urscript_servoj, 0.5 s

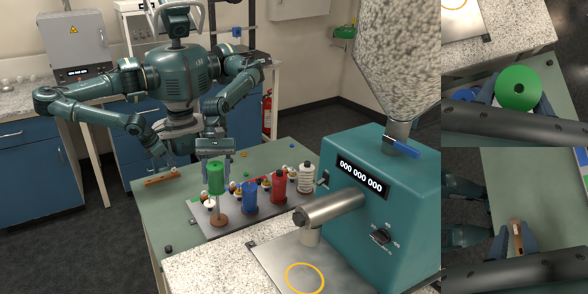R joints 102 68 -123 134 -86 45 -32, 311 -153 74, 0 50 -87, 100 1 0, 23. L joints 98 -7 -101 47 -89 59 27, 641 -104 181, 44 -25 -87, -49 -87 0, 52. Torso joints 410. Base. Camera 1327 -368 709, -80 33 -50, 41 91 -5
servoj([1.7880, 1.1836, -2.1423, 2.3430, -1.4959, 0.7851, -0.5601]) # right
rq_move(202) # right
servoj([1.7112, -0.1154, -1.7678, 0.8256, -1.5571, 1.0346, 0.4745]) # left
rq_move(136) # left
set_torso([0.410])
set_base([0.000, 0.000, 0.0000])

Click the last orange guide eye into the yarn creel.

servoj([1.7141, 1.1491, -2.1669, 2.3128, -1.5769, 0.7209, -0.5418]) # right
servoj([1.6916, -0.1140, -1.7778, 0.8280, -1.5690, 1.0154, 0.4797]) # left
rq_move(158) # left
